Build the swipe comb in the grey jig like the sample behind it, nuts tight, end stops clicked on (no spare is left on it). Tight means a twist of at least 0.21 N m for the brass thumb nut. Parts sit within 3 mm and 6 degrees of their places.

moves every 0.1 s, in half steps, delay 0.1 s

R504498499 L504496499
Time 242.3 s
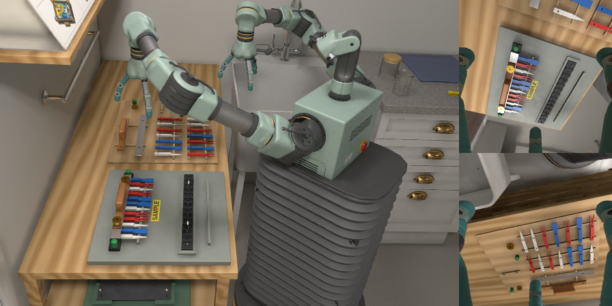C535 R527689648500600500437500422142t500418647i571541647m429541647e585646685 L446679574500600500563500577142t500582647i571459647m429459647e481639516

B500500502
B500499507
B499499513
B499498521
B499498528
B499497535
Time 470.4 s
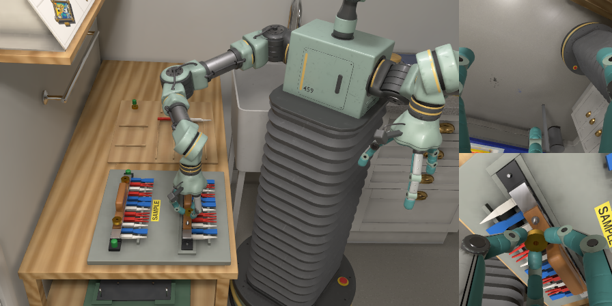C535 R489729505501600500447500585023t500481646i517510646m484509646e474661574 L599639438500600500420500560142t500582647i571459647m429459647e655599476

hold
hold
R500502498
R499506494
R496510488
R496510488502500500500
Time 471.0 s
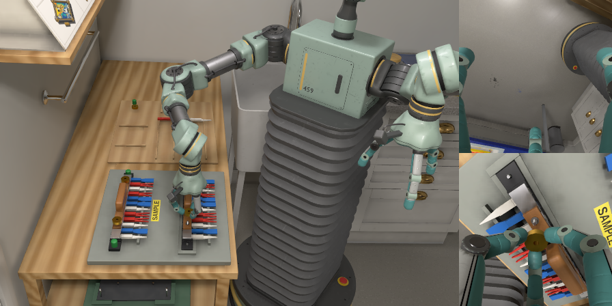C535 R488730505501600500447500585023t500481646i518510646m484509646e474661574 L598639438500600500420500560142t500582647i571459647m429459647e655599476

R496512490
R499514496
R500514500
R501510504
R501508504
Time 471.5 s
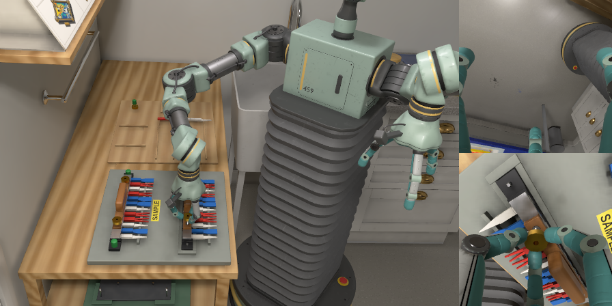C535 R488733503501600501447500585023t500481646i518510646m484509646e476662571 L598639438500600500420500560142t500582647i571459647m429459647e655599476

R501506504
R500506502
R500504502
hold
hold
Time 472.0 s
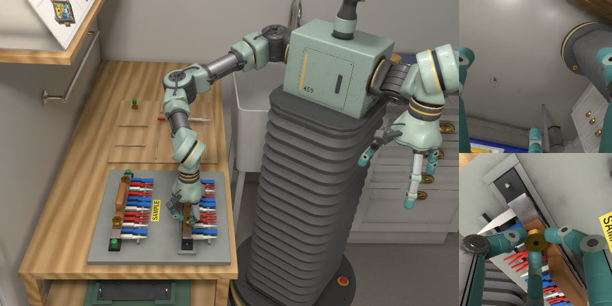C535 R488734503501600501447500585023t500481646i518510646m484509646e476664571 L598639438500600500420500560142t500582647i571459647m429459647e655599476

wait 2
R501500504
R501502504
R501504504
R500506502500504500500
R500504502498528502500
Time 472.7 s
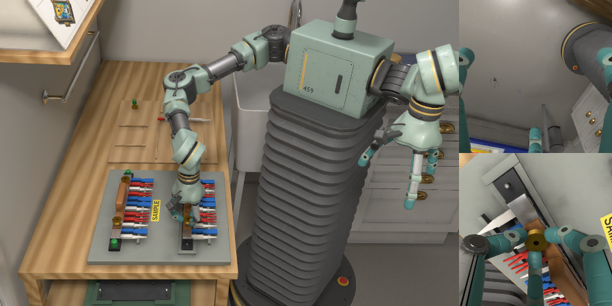C535 R488735503501600501447500585023t500481646i518510646m484509646e476664571 L598639438500600500420500560142t500582647i571459647m429459647e655599476

R500500502496554503500
R501500504496578503500
R500500502498590502500t501505498i493497497m505497498e508528501
R500500502500594500500t501504499m504498499
R500500502500596500500t501505498m505497498
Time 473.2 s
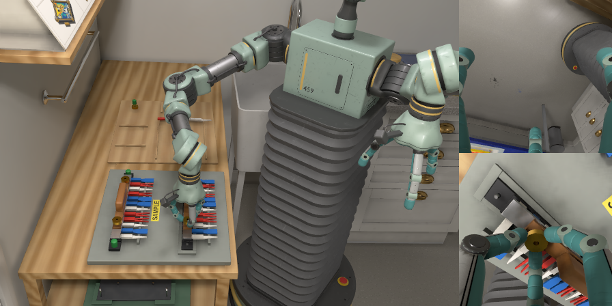C535 R488736503500600500477500597022t500481646i518509646m484509646e476666572 L599639438500600500420500560142t500582647i571459647m429459647e655599476

R500500502500596500500i492496497m506497498
R500500502500592500500t501506498m506496497
R500500502500570500500
Rt501505498i491496496
hold
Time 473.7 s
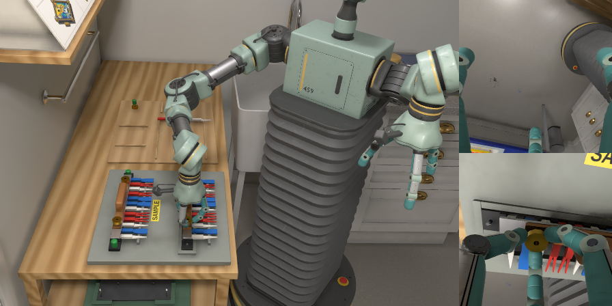C535 R488736502500600500536500593022t500481646i518510646m485509646e477671572 L599639438500600500420500560142t500582647i571459647m429459647e655599476

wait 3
Rt501504499i494498498m504497499
Rt500501499i498499499m501499499
Rt500499500i501500500m499500500
Rt500498500i502501500m498501500
R500498502i501501500
